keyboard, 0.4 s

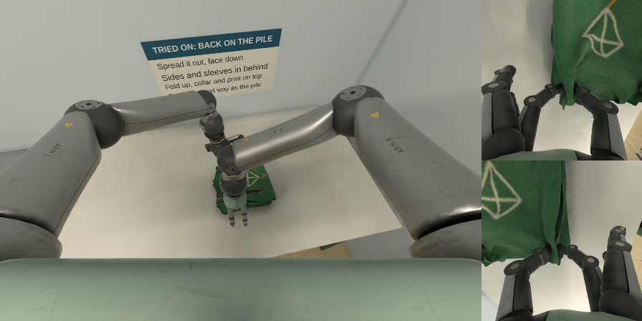R -23 713 266, -1 99 12, 21 12 -97, 1, tips 0 -22 144, 23 83 143, 0 -3 144, -23 78 145. L -61 709 442, 16 99 -5, 20 -9 -98, 2, tips 0 20 144, 23 -78 145, 0 1 144, -23 -87 141. Base. Head 0 57. Camera 845, 0 84 54, 100 0 0

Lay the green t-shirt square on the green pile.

R> a12 f23 s2 x1 L> a12 f23 s2 x2
